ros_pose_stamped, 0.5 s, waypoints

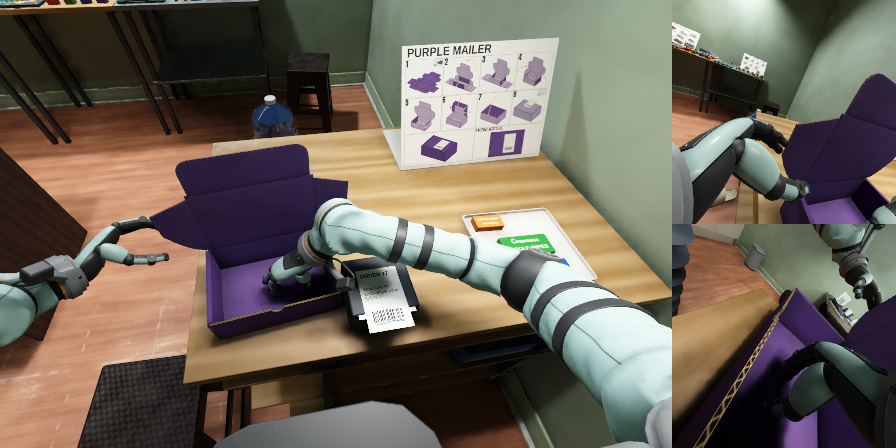R 404 19 834, 0 1 -100, 7 100 1, 32, tips 13 18 103, 17 61 105, 3 64 105. L 459 218 965, 13 -92 -38, -99 -14 0, 50, tips 13 -8 104, 18 -70 105, 4 -71 105. Base. Head -10 46. Camera 121 -13 1387, 61 -12 -78, -17 -99 2
right_pose: {position: {x: 0.4036, y: 0.0189, z: 0.8343}, orientation: {x: -0.036, y: -0.999, z: -0.003, w: 0.001}}
right_gripper: {position: 0.0324}
right_thumb: {thumb_x: 0.0133, thumb_y: 0.0179, thumb_z: 0.1035}
right_index: {index_x: 0.0175, index_y: 0.0615, index_z: 0.1046}
right_middle: {middle_x: 0.0033, middle_y: 0.0643, middle_z: 0.1046}
left_pose: {position: {x: 0.4590, y: 0.2176, z: 0.9647}, orientation: {x: 0.626, y: -0.545, z: 0.421, w: 0.365}}
left_gripper: {position: 0.0500}
left_thumb: {thumb_x: 0.0127, thumb_y: -0.0079, thumb_z: 0.1043}
left_index: {index_x: 0.0179, index_y: -0.0703, index_z: 0.1051}
left_middle: {middle_x: 0.0039, middle_y: -0.0707, middle_z: 0.1050}
base: {forward: 0.0000, left: 0.0000, turn_left: 0.000}
head: {pan: -0.173, tilt: 0.802}

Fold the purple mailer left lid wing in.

right_pose: {position: {x: 0.4039, y: 0.0173, z: 0.8264}, orientation: {x: -0.036, y: -0.999, z: 0.000, w: 0.001}}
right_gripper: {position: 0.0424}
right_thumb: {thumb_x: 0.0129, thumb_y: 0.0117, thumb_z: 0.1043}
right_index: {index_x: 0.0175, index_y: 0.0662, index_z: 0.1053}
right_middle: {middle_x: 0.0032, middle_y: 0.0665, middle_z: 0.1053}
left_pose: {position: {x: 0.4221, y: 0.2040, z: 0.9622}, orientation: {x: 0.626, y: -0.545, z: 0.421, w: 0.366}}
left_gripper: {position: 0.0499}
left_thumb: {thumb_x: 0.0128, thumb_y: -0.0081, thumb_z: 0.1042}
left_index: {index_x: 0.0179, index_y: -0.0704, index_z: 0.1051}
base: {forward: 0.0001, left: -0.0001, turn_left: 0.000}
